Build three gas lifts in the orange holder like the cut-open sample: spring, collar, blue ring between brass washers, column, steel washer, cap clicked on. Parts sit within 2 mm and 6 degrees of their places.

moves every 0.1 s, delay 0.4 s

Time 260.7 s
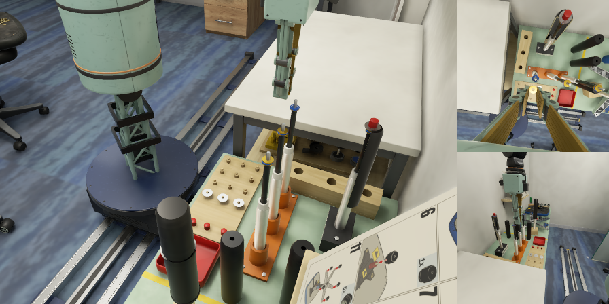C540 R533598429499600501462501408020e494409467

R500500500
hold
hold
R501504500
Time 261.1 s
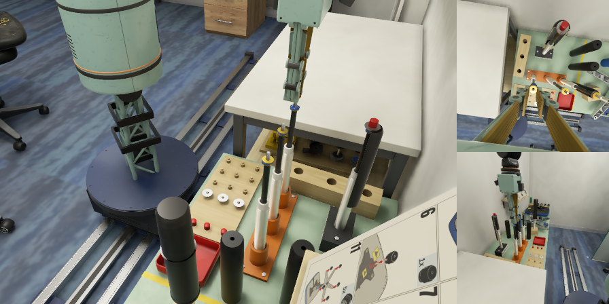C540 R536599428500600500462500408020e495410466

R500508500
R500511500
R500510500
R501509499
R500508500
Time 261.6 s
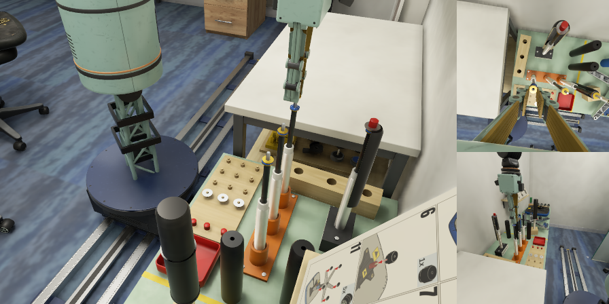C540 R536601428500600500462500408020e496412466

R500505500
hold
hold
R500501500500500500540
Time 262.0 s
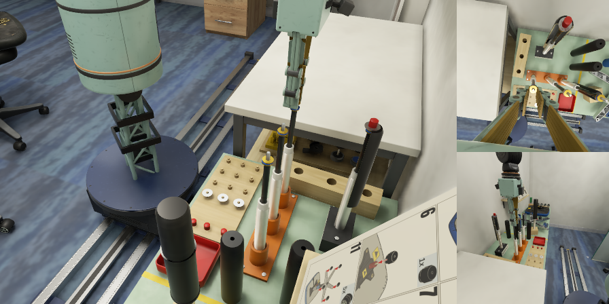C540 R536604428500600500462500408019e498414464

R500501500500500500540
R500501500500500500540
R500501500500500500540
R500502500500500500527
